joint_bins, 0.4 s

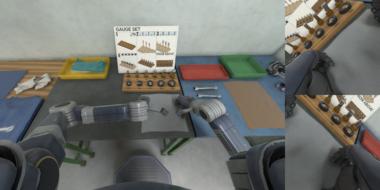R joints 93 39 -105 123 27 -70 20, 405 -218 14, 1 1 -100, 99 17 1, 69, tips 15 2 124, 21 84 125, 4 88 125, -13 86 122, -27 83 111. L joints 20 53 -96 109 16 -90 78, 404 -16 14, 1 0 -100, -99 14 -1, 72, tips 14 -2 124, 21 -86 125, 4 -92 125, -13 -86 122, -28 -88 109. Torso joints 571. Base. Head 0 54. Camera 103 0 582, 58 0 -81, 0 -100 0

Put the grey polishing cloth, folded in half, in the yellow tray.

128 128 128 128 128 128 128 138 128 134 128 128 123 128 128 130 127 128 127 128 128 124 128 128 128 128 128 128 128 128 99 129 114 127 127 139 127 128 137 128 128 128 128 128 130 128 128 128 128 128 128 128
